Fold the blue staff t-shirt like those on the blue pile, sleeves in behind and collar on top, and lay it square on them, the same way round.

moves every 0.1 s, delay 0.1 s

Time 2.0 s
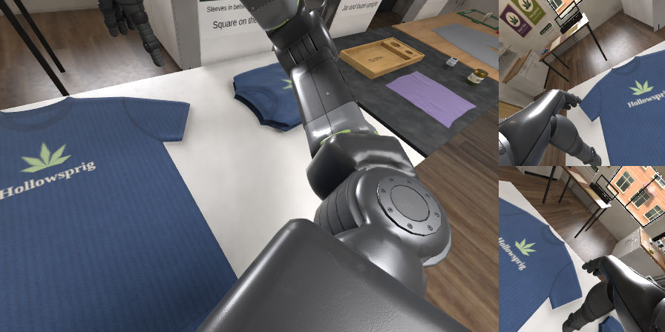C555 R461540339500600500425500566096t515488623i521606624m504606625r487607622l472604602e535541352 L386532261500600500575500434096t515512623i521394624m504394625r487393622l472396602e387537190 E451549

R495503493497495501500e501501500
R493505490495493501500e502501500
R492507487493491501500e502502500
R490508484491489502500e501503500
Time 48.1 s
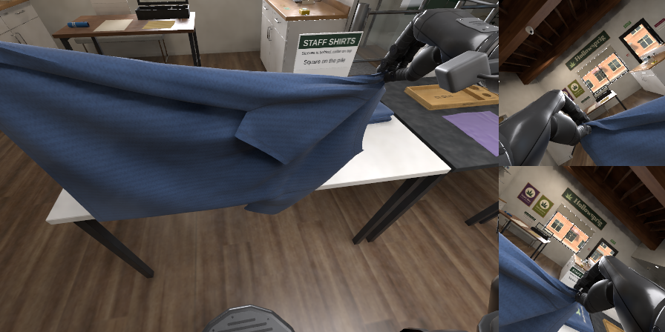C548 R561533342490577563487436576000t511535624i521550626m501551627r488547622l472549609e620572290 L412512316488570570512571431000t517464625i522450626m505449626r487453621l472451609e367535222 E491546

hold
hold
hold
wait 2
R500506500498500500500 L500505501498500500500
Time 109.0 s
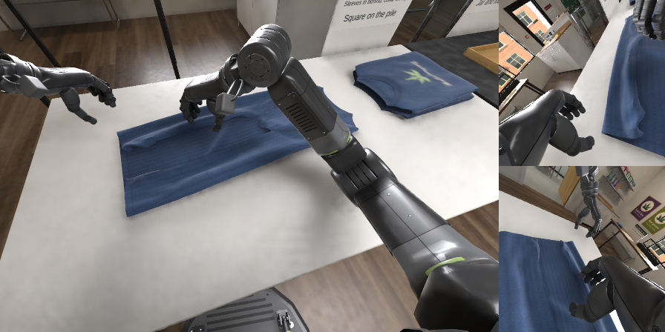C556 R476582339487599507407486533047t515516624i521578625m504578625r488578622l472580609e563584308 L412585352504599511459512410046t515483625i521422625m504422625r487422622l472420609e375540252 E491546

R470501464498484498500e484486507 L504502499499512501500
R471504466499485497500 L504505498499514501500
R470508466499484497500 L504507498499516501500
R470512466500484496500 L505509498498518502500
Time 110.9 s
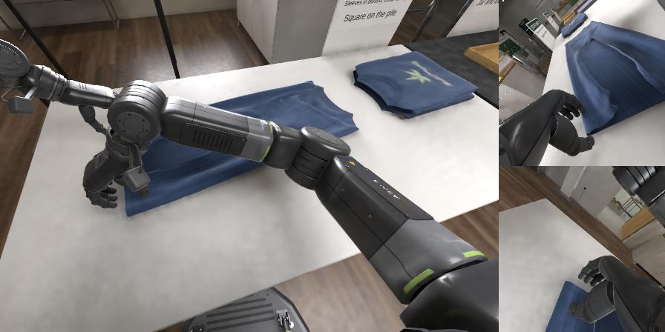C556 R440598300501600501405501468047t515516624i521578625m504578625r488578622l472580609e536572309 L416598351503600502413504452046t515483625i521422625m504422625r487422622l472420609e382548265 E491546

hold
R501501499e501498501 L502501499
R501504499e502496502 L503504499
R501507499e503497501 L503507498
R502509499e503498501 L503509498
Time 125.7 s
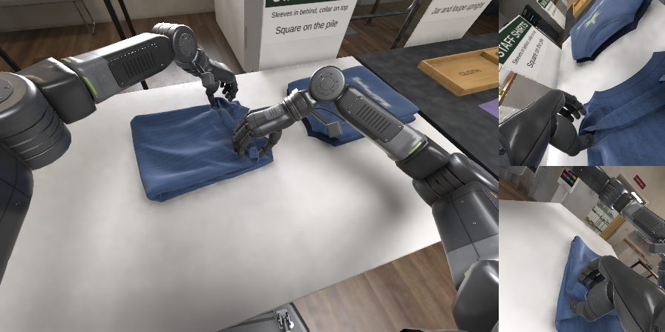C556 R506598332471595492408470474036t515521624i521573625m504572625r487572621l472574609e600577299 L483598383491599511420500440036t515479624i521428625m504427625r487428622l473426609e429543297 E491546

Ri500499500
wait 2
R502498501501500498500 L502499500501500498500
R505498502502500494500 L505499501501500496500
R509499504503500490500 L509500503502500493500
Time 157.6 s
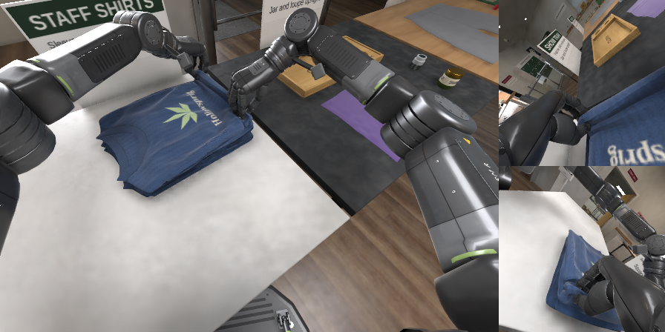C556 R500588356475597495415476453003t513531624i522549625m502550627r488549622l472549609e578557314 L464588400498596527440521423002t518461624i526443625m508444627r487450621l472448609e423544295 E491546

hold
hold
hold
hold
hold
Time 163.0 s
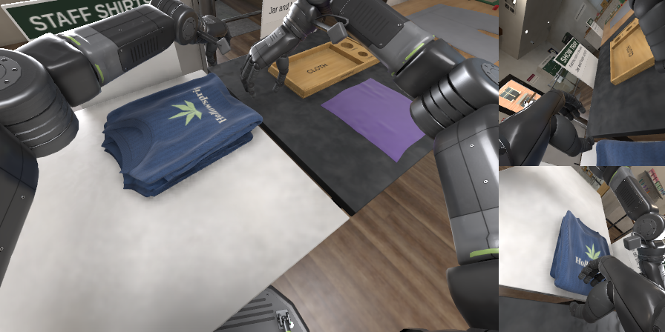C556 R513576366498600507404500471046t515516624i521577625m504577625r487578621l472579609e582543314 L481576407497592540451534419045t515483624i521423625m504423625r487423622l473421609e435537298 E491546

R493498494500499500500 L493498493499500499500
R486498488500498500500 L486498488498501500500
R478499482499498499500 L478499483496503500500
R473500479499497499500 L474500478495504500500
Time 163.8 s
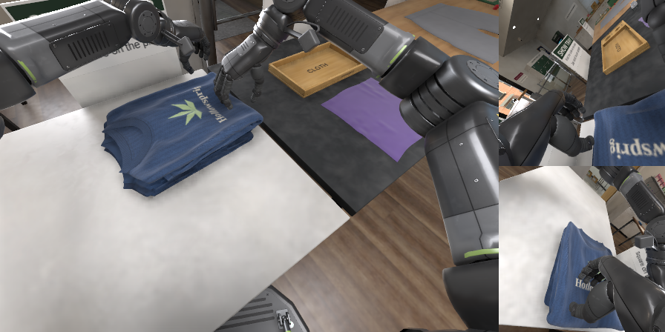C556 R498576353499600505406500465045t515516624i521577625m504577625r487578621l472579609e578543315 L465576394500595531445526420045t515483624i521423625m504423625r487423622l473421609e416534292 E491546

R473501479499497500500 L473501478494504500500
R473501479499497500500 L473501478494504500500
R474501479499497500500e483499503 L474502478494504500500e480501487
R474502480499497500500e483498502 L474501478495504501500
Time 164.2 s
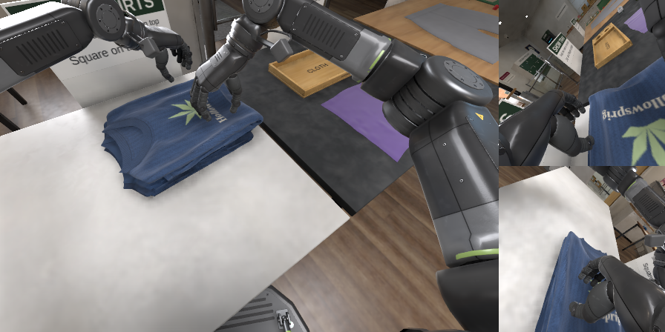C556 R486577344499600503408500460045t515516624i521577625m504577625r487578621l472579609e572544316 L454577384502597522440519422045t515483624i521423625m504423625r487423622l473421609e405535286 E491546

R474502480499497500500 L474501478494504501500
R473503479499497500500 L473503477493504500500
R471504479499497500500 L471505476493504501500
R470506479499496500500 L470506475493504501500
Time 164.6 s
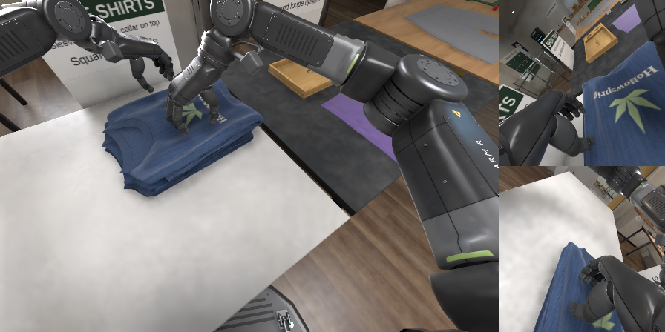C556 R474579336499600501410500456045t515516624i521577625m504577625r487578621l472579609e565544317 L442579374502599514435512425045t515483624i521423625m504423625r487423622l473421609e396536280 E491546

R473509480499496500500 L473508477492505501500
R478511482499496500500e481504500 L477511481493505501500
R486514488500497501500 L485514487495503501500
R493516494500498501500 L493515493496502501500e500504500
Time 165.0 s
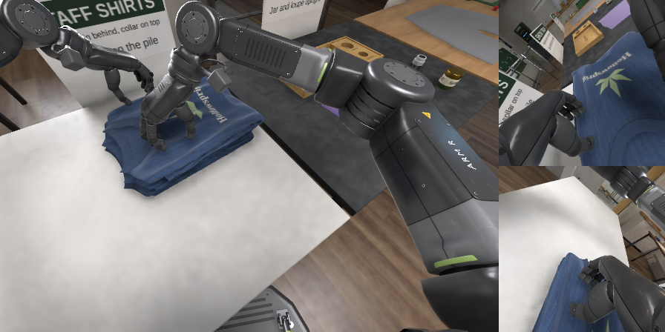C556 R463584328500600500413500451045t515516624i521577625m504577625r487578621l472579609e555545317 L431584365502600504430504428045t515483624i521423625m504423625r487423622l473421609e390539274 E491546

R497516497 L498516497
R500514498 L500514498
R501509498 L500509498
R501502499
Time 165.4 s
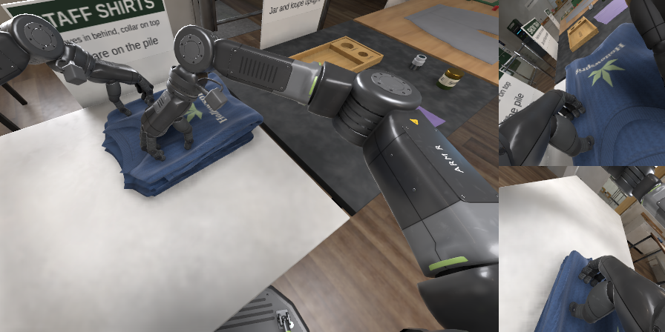C556 R461591327499600499414499450045t515516624i520577625m504577625r487578621l472579609e553550317 L429591364501600501429501429045t515483624i521423625m504423625r487423622l473421609e389541273 E491546

hold
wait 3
R502499500 L502499500
hold
hold
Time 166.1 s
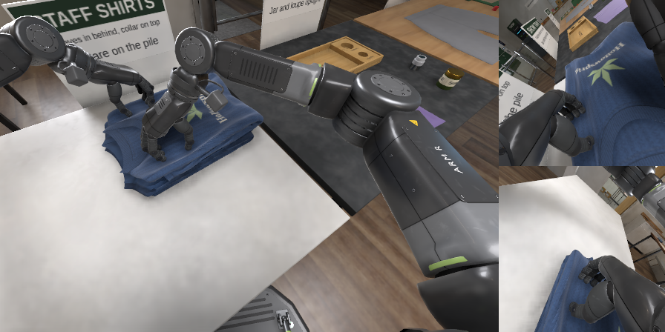C556 R461591327499600500414499450045t515516624i520577625m504577625r487578621l472579609e554550317 L429591364501600501429501429045t515483624i521423625m504423625r487423622l473421609e389542274 E491546

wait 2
R501500499
R501501499 L501500499
R501502499 L501502499
R501503499 L501503499
R502503499 L501503499
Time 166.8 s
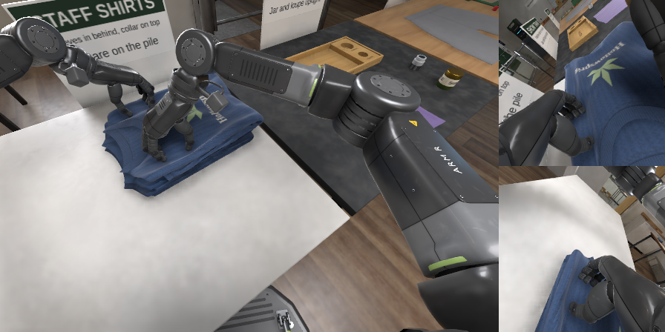C556 R461592327499600500414499450045t515516624i521577625m504577625r487578621l472579609e554551317 L429592364501600501429501429045t515483624i521423625m504423625r487423622l473421609e389542274 E491546

R502503499i501499500 L501503500
R501503500 L501503500t500501500
R501503500m499500500
L501503499
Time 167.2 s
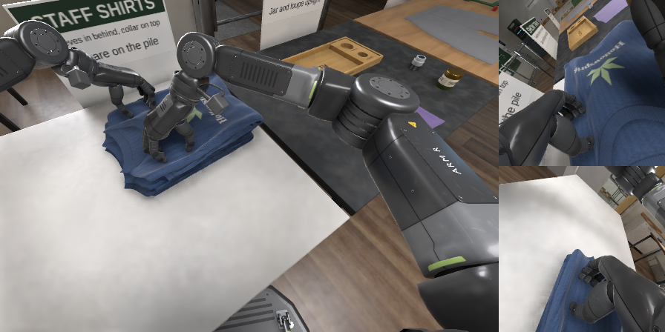C556 R461593327499600500413499450045t515517624i521577625m504577625r487578621l472579609e554551317 L429593364501600501429502429045t515483624i521423625m504423625r487423622l473421609e389543274 E491546

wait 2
Rt499501501i500499501 L501502499m500500501
R502501500 L500501499
R501501499m500501500 L499501498t501500501
R500502497 L497501496
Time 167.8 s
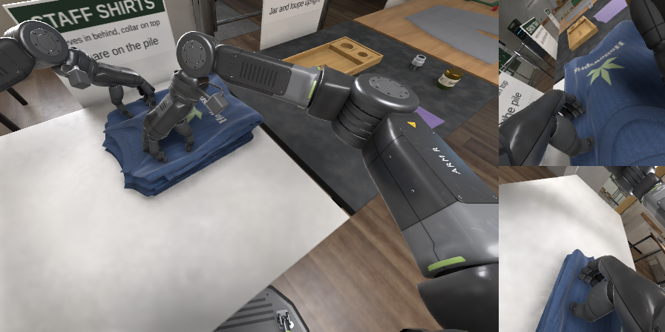C556 R461592327499600500413499450045t515517625i521577626m504577625r487578621l472579609e553551317 L429593364501600501429502429045t515483624i521423625m504424626r487423622l473421609e389543274 E491546

R499502496 L496501494m500499500
R498502496 L495502494t501501500
R498502495 L495502494i500501500
R499502495t501502499i501501499m501501501 L495501494m500501500
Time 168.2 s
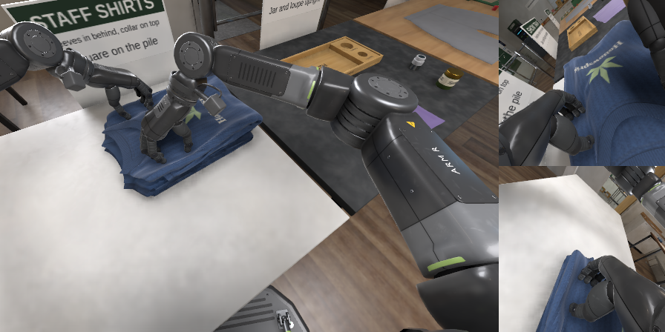C556 R460592326499600500413499450045t514515625i521575626m504577625r487578621l472579609e553551317 L427593363501600501429502429045t515482625i521422626m504421626r487423622l473421609e388543272 E491546

Rt501503499 L497501495t500502500i500502500m500502500
Ri501503500 Lt500502500
R500501498t502503499i500503500 Li500503500m500503500
Li500503499m500503499
Rt502504500 Li500503499m500503499
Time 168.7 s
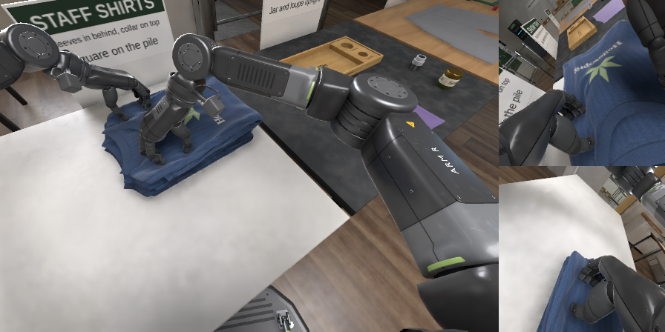C556 R460592325499600500413499450045t514516624i521575625m504576625r487578621l472579609e553551317 L427593361501600501429502429046t516483625i521422626m504422626r487423622l473421609e386543271 E491546

Ri500503501m500502501 Lt499501499
Li500502500m500502500
hold
Rm499502500 Lt500501500
hold
Lt500501501
hold
Ri500502500 Lt500500501
hold
Rt502502500
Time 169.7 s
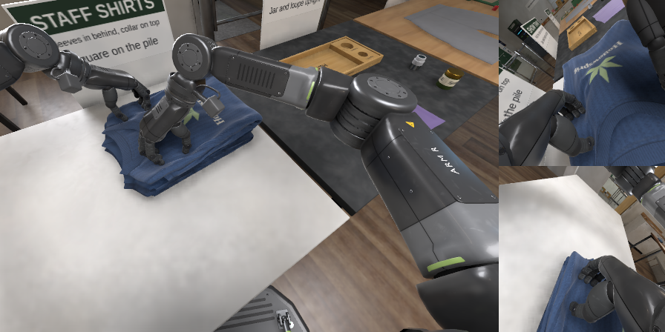C556 R460592325499600500414499450044t515517624i521577625m504577625r487578621l472579609e553551317 L427593361501600501429502429046t515484625i521423626m504423625r487423622l473421609e386543271 E491546

Li500501501
Lt500499500
Rm500502500
Rt501501500
Lt500500499
Rm501501501 Li500502499
Lm500501500
R501498499 L500498499499499501500
R501492498500501500500 L500491499
R502486498500503500500 L500484500499497501500i500501500
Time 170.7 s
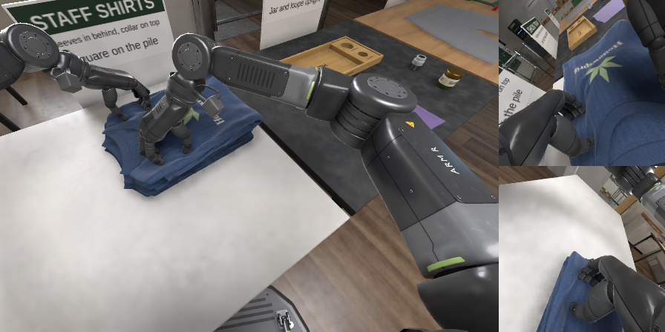C556 R460592325499600500414499450045t515517624i521577625m504578626r487578621l472579609e553551317 L427592361501600501430501429045t515484624i521424625m504423625r487423622l473421609e387543271 E491546

R503481499500506501500m499500500 L501480501499494501500
R503484499500506501500t500499500i500499500m499499499 L502484501500494501500i500499500m500499500e502489502
R502491499500503501500t499499500e503494500 L502491501e502493502
Ri500498500 Li500499500
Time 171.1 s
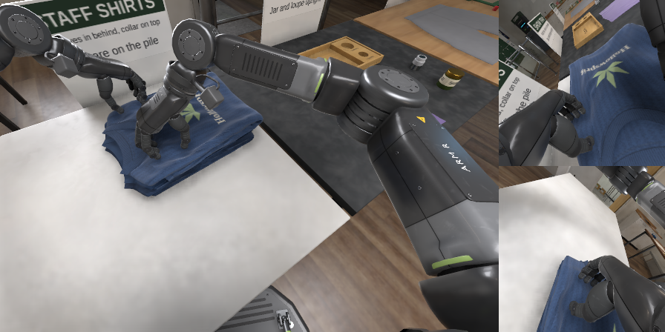C556 R461586325498600500410498456045t516518624i521578626m504578626r487578621l472579609e555548317 L426586362500600500435500424044t515483624i521424625m504424625r487423622l473421609e387539271 E491546

Ri500499500
hold
hold
R503496498500507501500t500502500i500497500m500498500r500498500l500497500 L502496501499493500500t500498500i500502500m500502500r500502500l500501500
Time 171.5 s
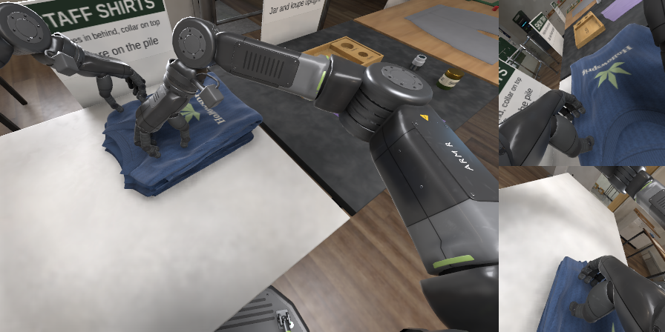C556 R460586325498600499410498456045t515517624i521577626m504577625r487578621l472579609e556547317 L426586362500600500435500424045t515483624i521424625m504423625r487423622l473421609e387538271 E491546

R504494498499514502500t500504500i500498500m500499500r500496500 L502494504498485501500t500496500m500501500r500503500l500503500
R505494498499517503500t501516498i500492499m500496500 L502493505498483501500t501484498i500508499m500504499r500503500
R506495497500518503500t500501500i500499500m501500500 L502493506498483501500t500499500i500500501m500501500l500502500
R506495497500517502500t501510498i500493499m500496500e517489499 L501495507498483501500t501489498i500506499m500505499
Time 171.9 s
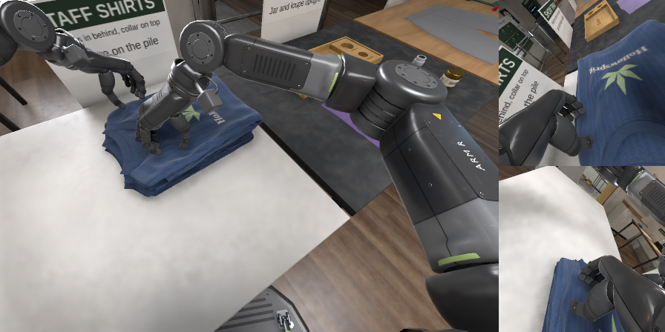C556 R461584324495600499404495472036t515523624i521573625m504575625r487574621l472576609e561546317 L427584364499600497449497414037t515478624i521427625m504425625r488425622l473423609e388535272 E491546

R505496497500517502500t499494501i500502500m500499500 L501496507498483502500t500506501i500498500m500500501
R505497497500517502500 L501497507498483502500e510488507
R505497496500517502500 L501497506498483501500e510487506
R505497496500517503500t500497500 L501497506498483501500e511491508
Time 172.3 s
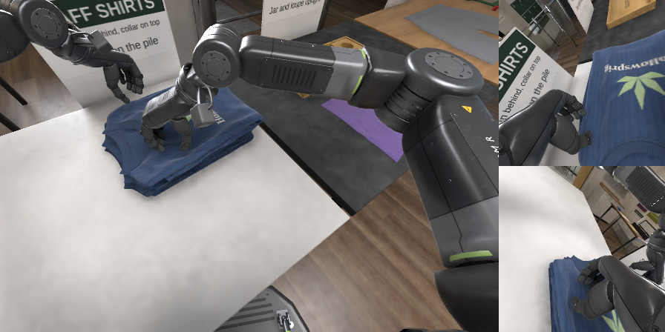C556 R463583324492600501400492498034t515523624i521572625m504573625r487574621l472576609e568541317 L427583367499600493473493404034t515477624i521428625m504427625r488426622l473424609e391531274 E491546

R505498497500517503500 L501498506498483501500
R505500497500517503500 L501499505498484501500
R504500497501517503500 L501499505498483500500
R503499497501517502500 L501499505498483500500
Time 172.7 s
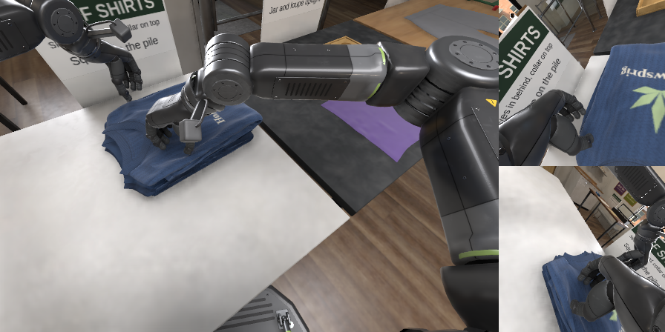C556 R465582323489599503404488524037t515521624i521573625m504573625r487574621l472576609e572537316 L426582370500599490498490401038t515479624i521427625m504427626r488426622l473424609e396527277 E491546

R503499497501517503500e499494499 L501499505498484500500
R504500497502517503500 L500499505498484500500
R504501497502517503500 L501500504497484500500
R503501497501516503500 L501501504497485500500
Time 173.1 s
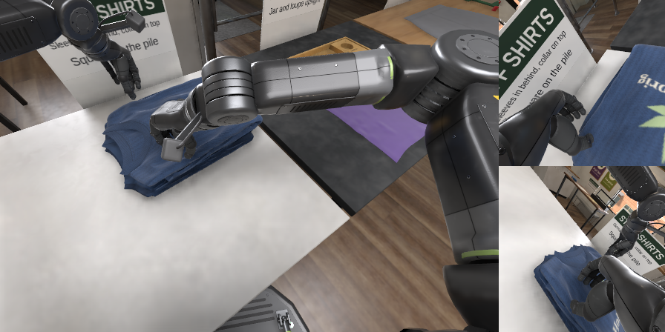C556 R466583322486599509414484547037t515520624i521573625m504573625r487574621l472576609e573535316 L426583372504599487523487404038t515479624i521427625m504427626r488426622l473424609e401526281 E491546

R502501497501514502500 L501501504498487500500
R501500498501511502500 L500501502499490500500
R501500498501508501500 L500500501499493500500
L500499500500496500500
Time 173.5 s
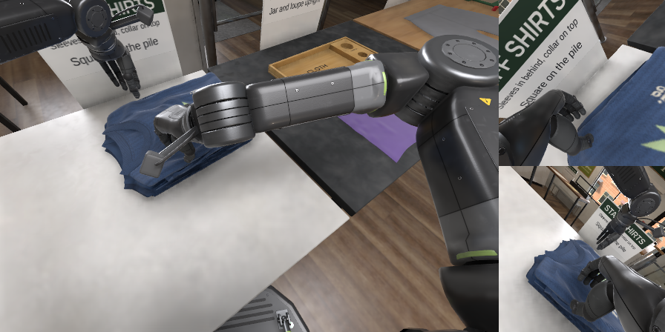C556 R466584322485598513426480564037t515520624i521573625m504573625r487574621l472576609e570537316 L426584374507599485542483411038t515479624i521427625m504427626r488426622l473424609e406526285 E491546

R501500499500501500500
L501499499500500500500
R501499499
hold
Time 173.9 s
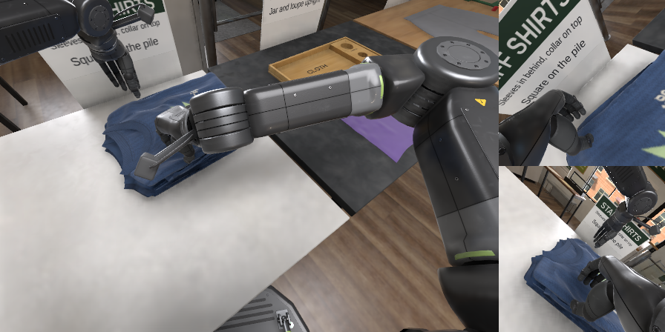C556 R467584322485598514429479567037t515520624i521573625m504573625r487574621l472576609e569538316 L426584374508599485545483412038t515479624i521427625m504427626r488426622l473424609e406526285 E491546

R501500499 L501500501
R501503498 L500503503
R502506498 L500506505e507503505
R502507498 L500508505
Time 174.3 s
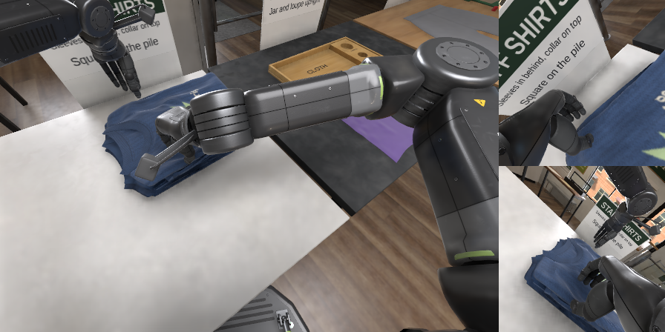C556 R467585321485598514428479567037t515520624i521573625m504573625r487574621l472576609e569538316 L426585375508598484545483412038t515479624i521427625m504427626r488426622l473424609e407527286 E491546

R501508499 L499508504
R501508499 L500509502
R501510499e500504500 L500510500
R501510499 L501510499
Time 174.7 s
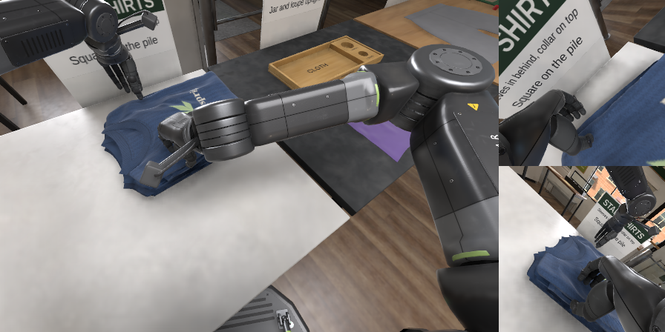C556 R467588321485598514428479567037t515520624i521573625m504573625r487574621l472576609e569540316 L426589377508598484545483412038t515479624i521427625m504427626r488426622l473424609e409528287 E491546

R500510499 L501509499
R500509499 L501509499
R501507499 L501507499
R501505499 L500505499
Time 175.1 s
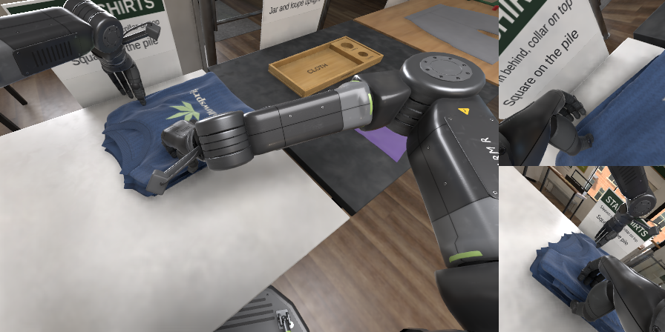C556 R467593321485598514428479567037t515520624i521573625m504573625r487574621l472576609e569543317 L426593377508598485545483412038t515480624i521427625m504427626r488426622l473424609e409531288 E491546

hold
hold
hold
R500501500t500503500i500498500m500498500r500497500l500496500 L501502498t500498500i500502500m500504499r500503500l500502500
